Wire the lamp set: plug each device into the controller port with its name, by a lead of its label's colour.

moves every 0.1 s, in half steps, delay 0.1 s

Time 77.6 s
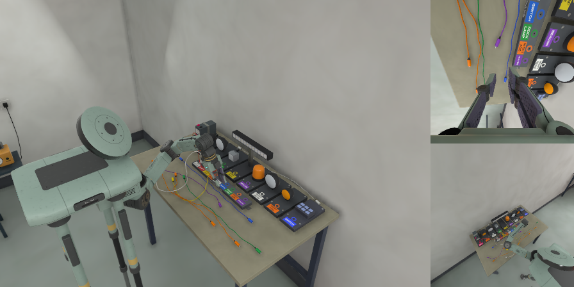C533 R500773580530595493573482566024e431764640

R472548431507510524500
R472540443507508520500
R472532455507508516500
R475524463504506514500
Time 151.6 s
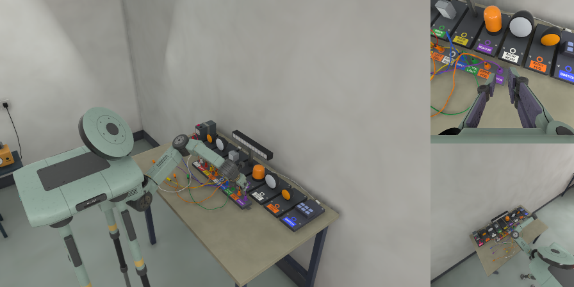C533 R529779578533581548583500443024e453741617

B520472500
B524467500
B526465500
B527462499
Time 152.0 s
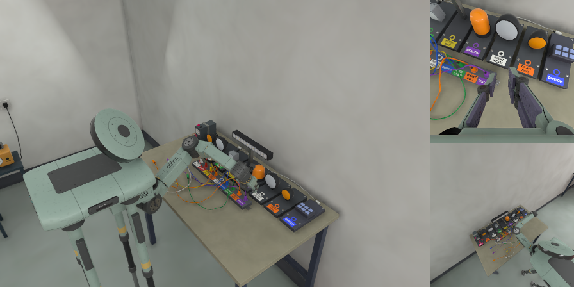C533 R544779573533581548583500443024e467741612

B529459499
B530459500
B531458500
B530459500
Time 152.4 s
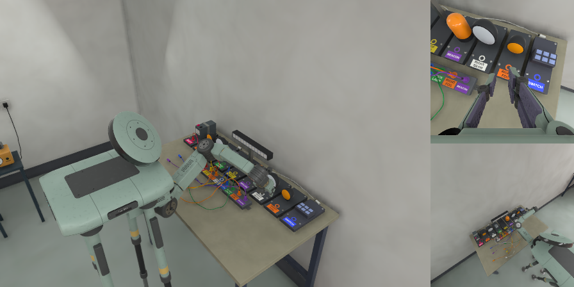C533 R565779566533581548582500443024e488741606

B529459500
B527461500
B525464500
B524467500
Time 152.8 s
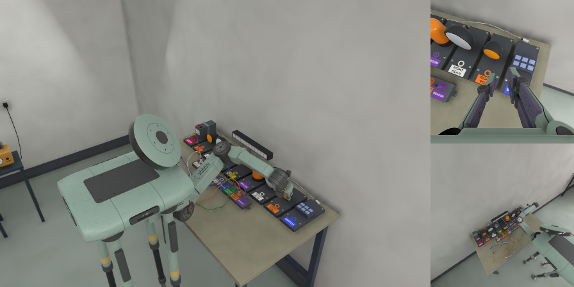C533 R586779559533581548582501443024e508741598

B521471500
B518476500
B514481500
B510486500
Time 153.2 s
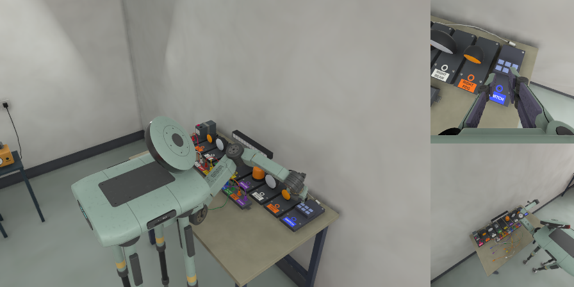C533 R601779554532581548582501443024e524741593

B506491500
hold
hold
hold
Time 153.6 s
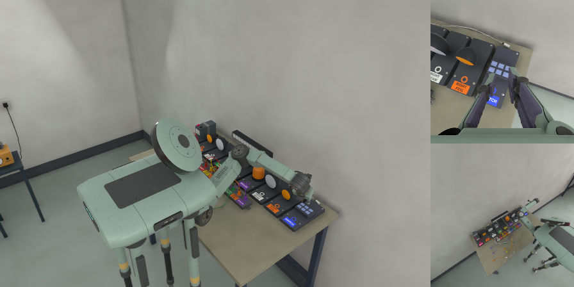C533 R606779552533581548582501443024e529741592

hold
hold
R494508506498494502496
R488516510494488504500
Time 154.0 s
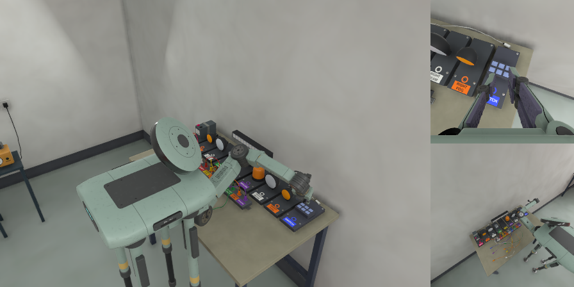C533 R606779552533581548582500443024e528741592

R486522514490484504500
R485524519488478504500
R485528525486472506500
R487532530484470507500
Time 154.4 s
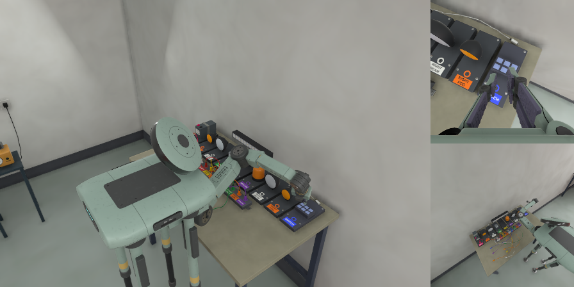C533 R603784555524585546589500454020e528744594

R497530536482468507500
R507526538482470505500e496510508
R517520537482470503500e496496502
R523516537482468501500e502502500
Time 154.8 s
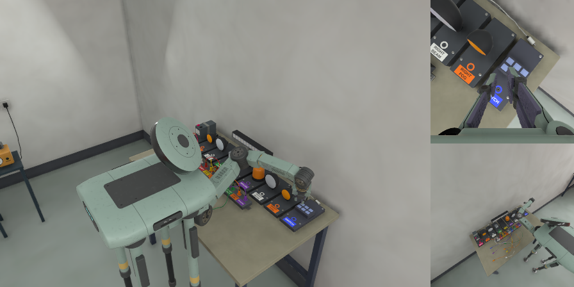C533 R602789562512591540596500473020e528748596

R527510537482468501500
R531510535482470499500
R533506533482470497500
R533504531480468497500
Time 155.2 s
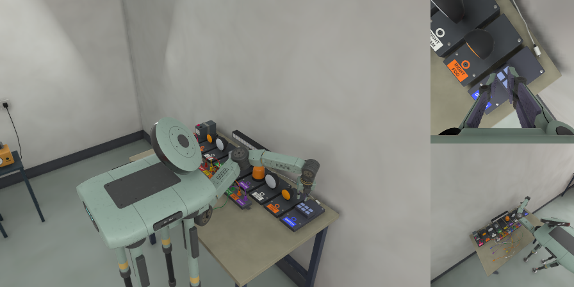C533 R608793571502596527600499500020e529750596

R533502529482470495500
R533504529482470495500
R533502529482470493500
R537502529484470493500
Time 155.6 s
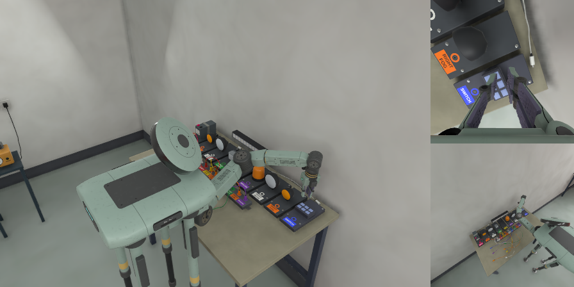C533 R615794577499599513597498523020e532754595

R549508536488478492500
R564516546492486494500
R568530548
R560542544
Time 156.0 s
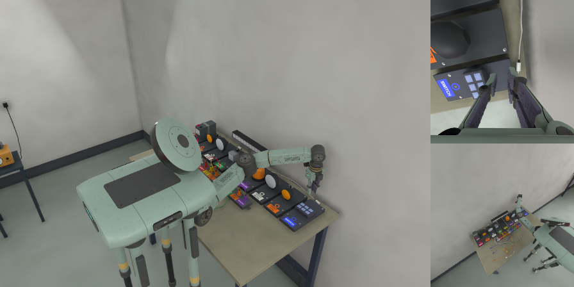C533 R624795584502600503592497539020e538757591

R539548529
R523548515
R510540508
R504526504
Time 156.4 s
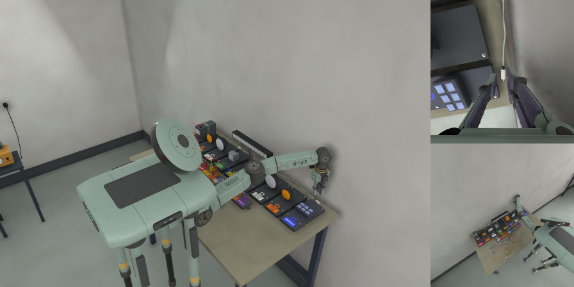C533 R635805592503600502591497541020e546762582

hold
hold
hold
hold
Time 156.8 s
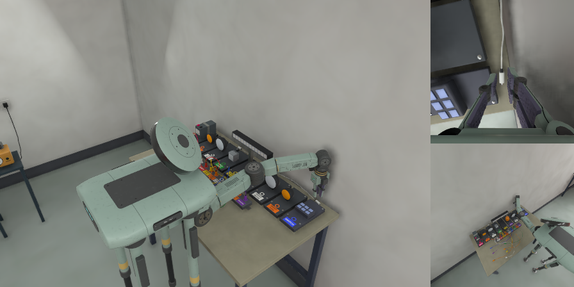C533 R636809593503600502591496541020e545764583

hold
R502508498500498500497
R504514498
R504518500
R502516500
R500520500
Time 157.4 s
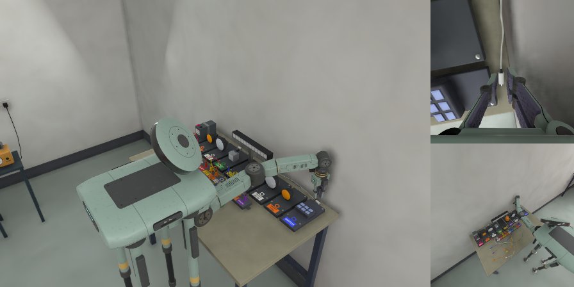C533 R636811593503600502591496542017e546765583

R500526500
R500528500
R500526500
R500518500
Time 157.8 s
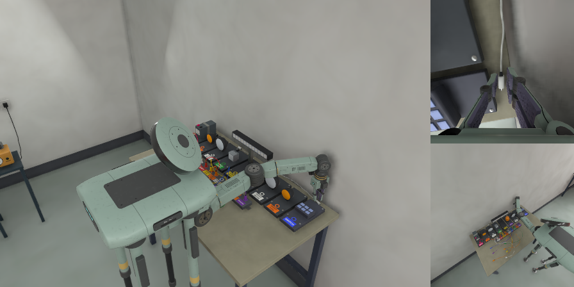C533 R637816593503600502591496542017e545767584

R500512500
hold
hold
R500500500500500500483
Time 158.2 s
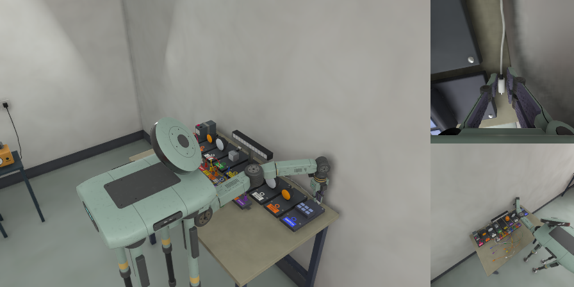C533 R637819593503600502591496541017e545769585

hold
hold
hold
hold
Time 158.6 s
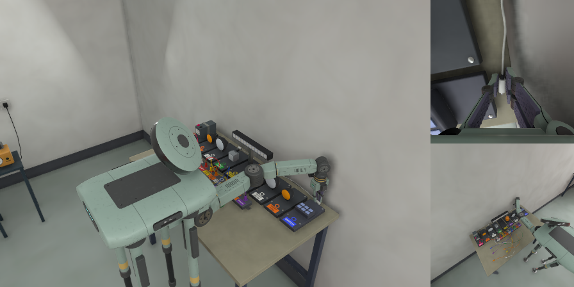C533 R637819593503600502591496541013e545769585

hold
hold
hold
R500482500
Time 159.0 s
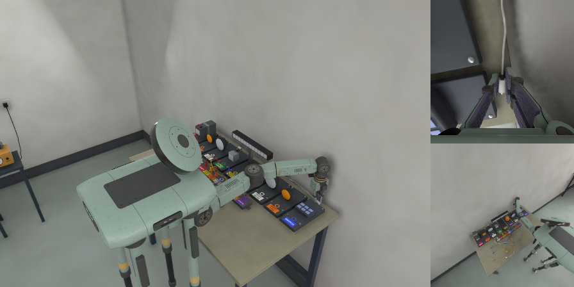C533 R637819593503600502591496541012e545769585

R498460500
R498436498
R498420498
R496406498502500500500
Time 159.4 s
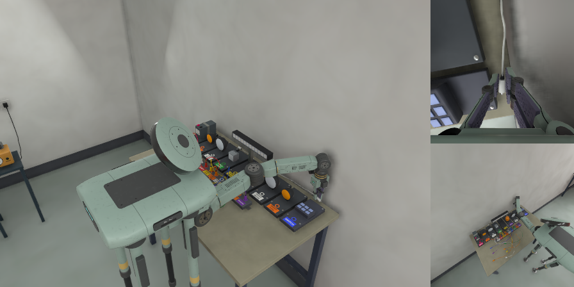C533 R636811592503600502591496542012e545765584

R496394496504500496500
R496392496506500494500
R496390496508500490500
R494390494510500486500
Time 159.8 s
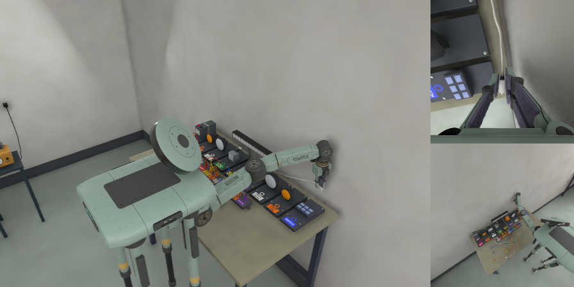C533 R636792592505600504591493541012e546754578

R492390496513500482500
R492390494515500477500
R492392494519500473500
R492396492521500469500e449456530
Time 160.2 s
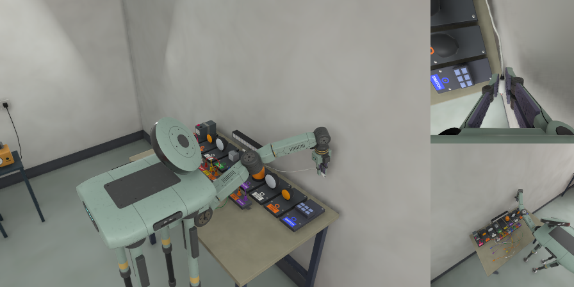C533 R634765591519597514589477540012e539742580

R490402492521500469500e457474529
R492404494521500469500e467486525
R492404494523500469500e475492521
R492404494523500469500e479492517
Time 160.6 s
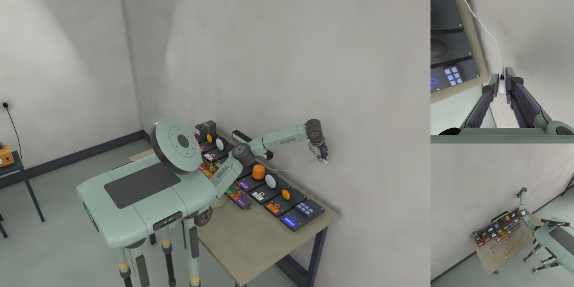C533 R632743589541587529580451534012e530735585

R492404494521500469500e484496513
R492406494519502469500e488502512
R494404494519504467500e490506512
R494406496519506465500e494510514
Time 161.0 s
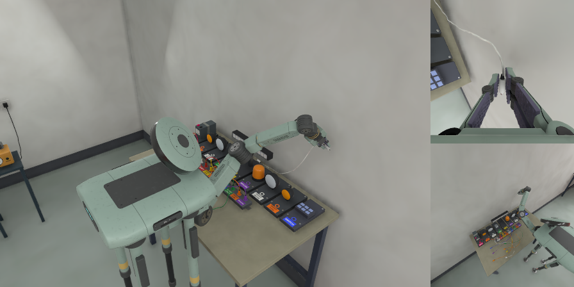C533 R630721588560569541566429524012e526734589

R492404496517506465500e498514512
R492404496515508465500e498514512
R494408496515510465500e490506512
R494410496515510465500e482500515
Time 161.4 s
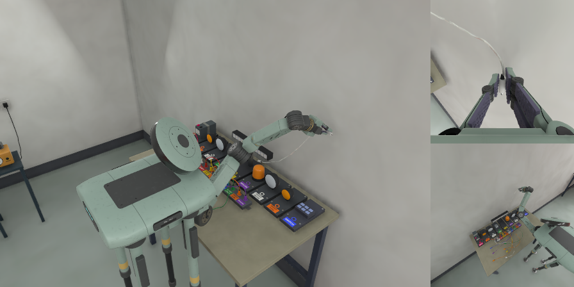C533 R628700587577546545546412511012e525736591

R494408496513512466500
R494406496513512466500
R494408496513512466500
R494408496513512464500
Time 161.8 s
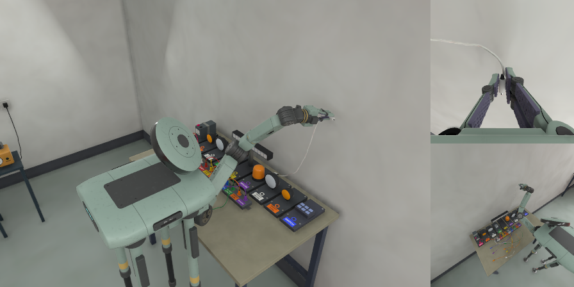C533 R626680586589520541522402499012e522735593

R492404496513512464500
R490402492513510466500
R488398488513510464500
R481398485513508464500
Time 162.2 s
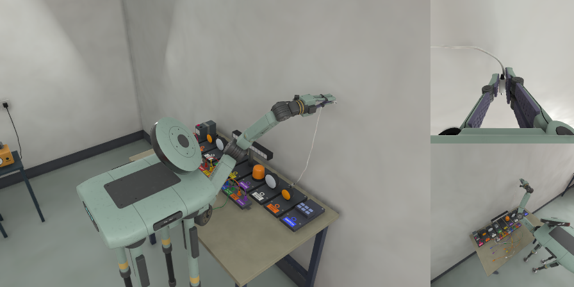C533 R624659585594492534496401489012e520735594

R471402479511506466500
R451416464509504472500
R432440448507506478500
R420466439503508484500
